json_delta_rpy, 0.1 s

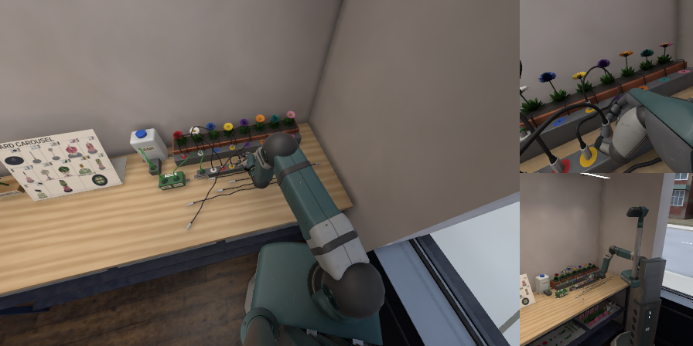R 593 403 74, 23 82 -52, 97 -23 6, 2, tips 18 34 106, 19 57 108, 6 45 63. Base. Head 10 57. Camera 9 185 893, 53 9 -84, 17 -99 0

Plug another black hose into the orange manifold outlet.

{"arm": {"position": {"x": 0.8, "y": 0.0, "z": -3.1}, "rotation": {"roll": 0.1, "pitch": 2.0, "yaw": -1.0}, "grip": 0.00, "thumb": {"thumb_x": 0.0, "thumb_y": 1.0, "thumb_z": -1.0}, "index": {"index_x": 1.0, "index_y": -1.0, "index_z": -1.0}}}
